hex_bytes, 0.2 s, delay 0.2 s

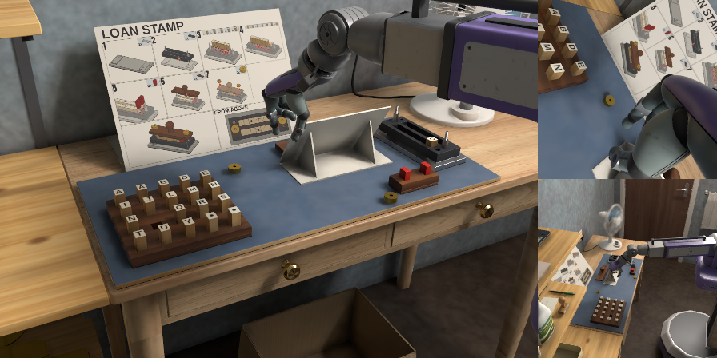R 34 427 915, 7 99 9, -81 1 59, 11, tips 15 27 122, 15 68 123, 6 36 87, -8 31 78, -18 32 70. Base. Camera 566, 1 50 87, 100 -1 0

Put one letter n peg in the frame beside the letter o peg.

A028BD8698397F99E1E28800800800800800800800800800800800800800800800800800800
